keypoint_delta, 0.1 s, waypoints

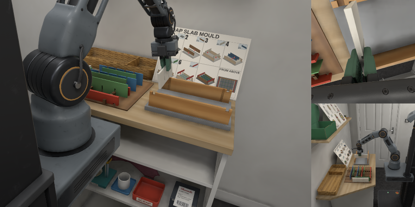R 72 267 849, 20 98 -4, 93 -20 -30, 8. Base. Camera 415, 5 46 89, 99 -11 0

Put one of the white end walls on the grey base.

R500505499507498499494501503 B500500500
